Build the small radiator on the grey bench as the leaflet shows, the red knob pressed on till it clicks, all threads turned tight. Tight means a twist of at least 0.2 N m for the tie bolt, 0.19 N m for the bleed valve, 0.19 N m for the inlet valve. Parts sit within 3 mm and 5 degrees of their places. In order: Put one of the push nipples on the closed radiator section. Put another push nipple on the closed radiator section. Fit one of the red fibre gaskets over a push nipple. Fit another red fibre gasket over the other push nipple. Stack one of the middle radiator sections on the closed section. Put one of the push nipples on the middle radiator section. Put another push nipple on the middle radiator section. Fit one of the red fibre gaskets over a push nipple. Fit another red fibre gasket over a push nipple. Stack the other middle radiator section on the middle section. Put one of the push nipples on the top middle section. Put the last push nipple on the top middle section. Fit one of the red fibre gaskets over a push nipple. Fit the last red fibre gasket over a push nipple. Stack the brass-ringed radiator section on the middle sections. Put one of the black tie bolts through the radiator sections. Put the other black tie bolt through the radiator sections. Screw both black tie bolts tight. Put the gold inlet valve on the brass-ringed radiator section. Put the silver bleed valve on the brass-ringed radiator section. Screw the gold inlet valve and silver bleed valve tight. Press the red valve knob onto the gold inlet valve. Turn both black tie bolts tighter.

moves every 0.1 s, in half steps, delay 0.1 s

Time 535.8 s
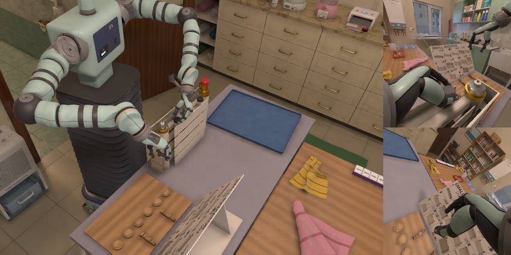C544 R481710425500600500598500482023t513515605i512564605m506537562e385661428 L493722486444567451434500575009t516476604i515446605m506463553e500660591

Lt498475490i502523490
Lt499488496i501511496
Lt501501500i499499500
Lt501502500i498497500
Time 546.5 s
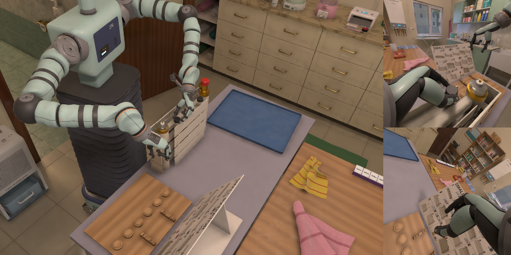C544 R481710425500600500598500482023t513515605i512564605m506537562e384661428 L494721487444567451434500575012t515478605i513445605m505462553e500657590

Lt499473489i505526489
hold
Lt499479493i504520493
Lt499493498i501507498
Lt500501500i500499500
Lt500502500
Lt500502500i500499500
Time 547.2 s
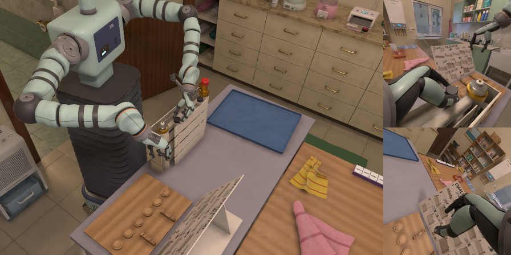C544 R481710425500600500598500482023t513515605i512564605m506537562e384661428 L494721487444567451434500575014t515479605i512443605m505462553e500657590

Lt500502500i500499500
Lt499505500i500496500m500500501
Lt499504500i501495500m500501505
Lt498502500i500496500m500502506
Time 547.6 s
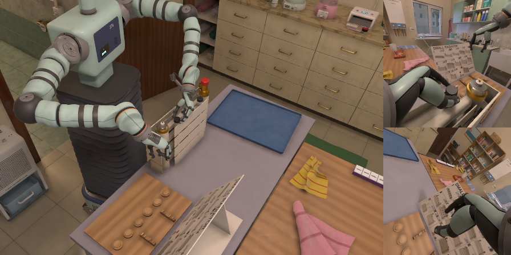C544 R481710425500600500598500482023t513515605i512564605m506537562e384661428 L494721487444567451434500575019t515482605i512440606m505462553e500657590

Li500499500m500501506
Lm500500505
hold
hold
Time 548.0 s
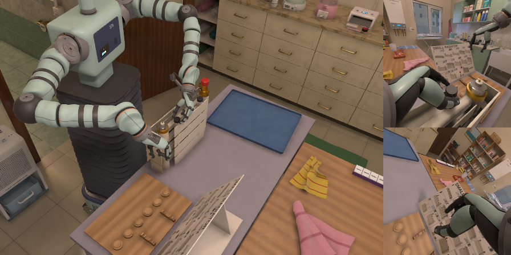C544 R481710425500600500598500482023t513515605i512564605m506537562e384661428 L494721487444567451434500575021t513483605i513438606m505464561e500657590

Lm500500501
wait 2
L487500500500494500500
L492498504500484500500e506630560
L508494513500478500500
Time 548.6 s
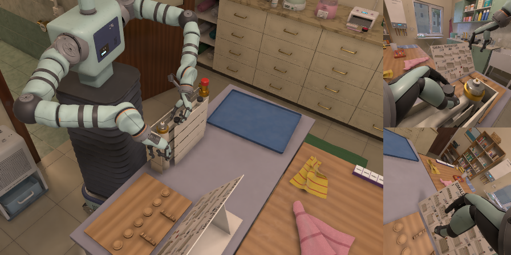C544 R481710425500600500598500482023t513515605i512564605m506537562e384661428 L492722486446567449431499573020t513483605i513438606m505464562e501664594

L503494510498476499500
L496496505498470499500
L492498504500466500500
L493498502500464500500
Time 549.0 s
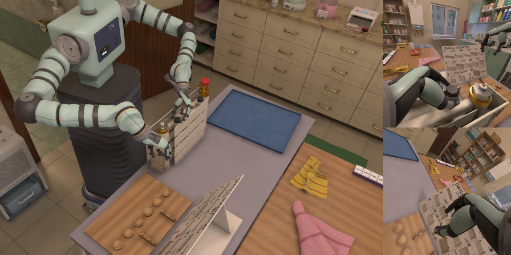C544 R481710425500600500598500482023t513515605i512564605m506537562e384661428 L494721487458567439418500557020t513483605i513438606m505464562e499683601

L497496503498466499500
L499496504498480499500
hold
hold
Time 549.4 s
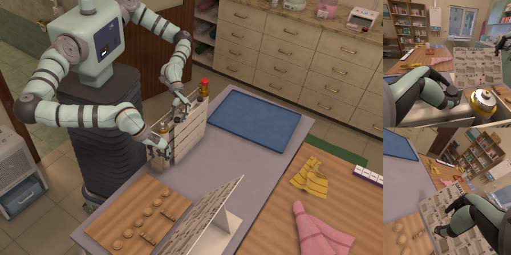C544 R481710425500600500598500482023t513515605i512564605m506537562e384661428 L494721487470567432408500540020t513483605i513438606m505464562e495694601

Lt499495500i500505500
L497498503i500506500
Lt500494500i500506500
Lt500495500i500506500
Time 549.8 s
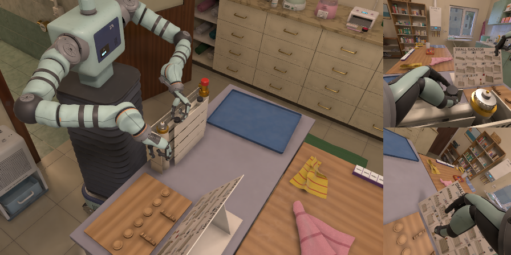C544 R481710425500600500598500482023t513515605i512564605m506537562e384661428 L494721487470567432408500540015t512480605i513442606m505464562e494694601

Lt501494498i501508498
Lt502484495i503518494m500500498
Lt503474490i505527489m500500497
Lt503473489i505527488
L497496503500504500500t503473489i505528488m500500497
L499496502500520500500t503477492i505523491m500500497
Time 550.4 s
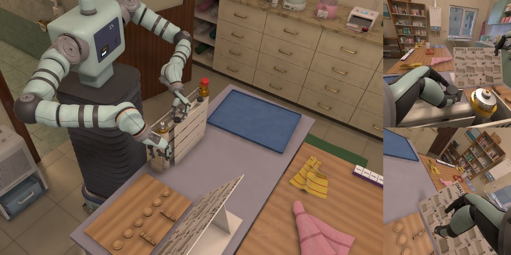C544 R481710425500600500598500482023t513515605i512564605m506537562e384661428 L494721487470567432409500541010t512477604i512444605m505464559e494694601

L500498500500534500500t502486496i503516495
L498496499500538500500t500487496m500500497
L500496500500538500500t501483495i493519493
L499498502500534500500t503481494i499523492m500500498e519410477
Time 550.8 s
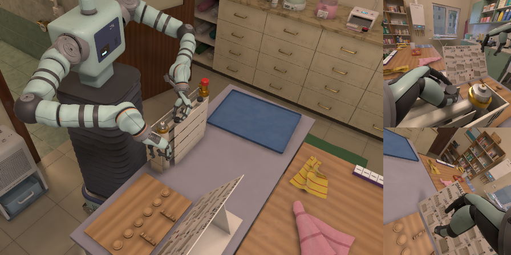C544 R481710425500600500598500482023t513515605i512564605m506537562e384661428 L493721487454567442421500562011t513476604i516443606m505463556e498685601

L498498506500530500500t503478492i502525490m500500498e513400464
L502496505500520500500t503475490i502528488m500499498
L504494506i502530487
Lt502474489i503528487
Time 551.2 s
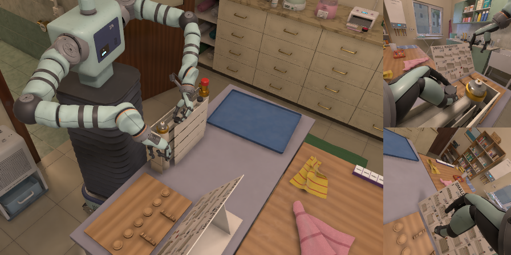C544 R481710425500600500598500482023t513515605i512564605m506537562e384661428 L494721486444567451434500575011t514477604i515444605m505463553e501667595

Lt503473489
Li503527488
hold
L501496509
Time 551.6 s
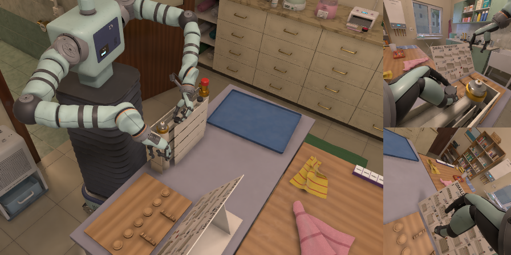C544 R481710425500600500598500482023t513515605i512564605m506537562e384661428 L494721486444567451434500575011t514477604i514445605m505463553e501665595

hold
L498496506500500500500
hold
hold
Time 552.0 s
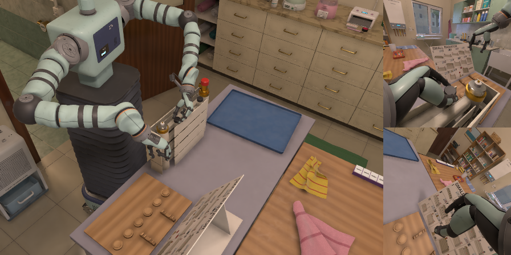C544 R481710425500600500598500482023t513515605i512564605m506537562e384661428 L493721486444567451434500575011t513477604i513445605m505463553e501665594

hold
hold
L497496503500500500500
hold
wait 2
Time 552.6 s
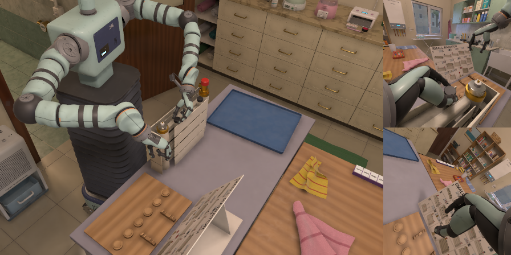C544 R481710425500600500598500482023t513515605i512564605m506537562e384661428 L493721486444566451434501575011t513477604i513445605m505463553e501666594

L497496503
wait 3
Lt503479492i503521492
Lt501493498i501507498
Lt500501500i500499500
Lt500501500
Lt500501500i500498500
Lt500501500i500498500
Lt500505500i500495500m500500501
Li500495500m500501505
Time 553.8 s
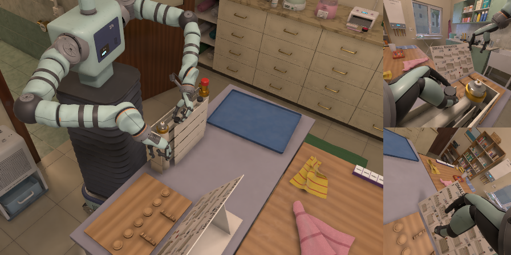C544 R481710425500600500598500482023t513515605i512564605m506537562e384661428 L493721486444567451434500575015t513480605i513442605m505463553e501666594

Lt500503500i500497500m500501506
Lm500501506
Lm500500505
hold
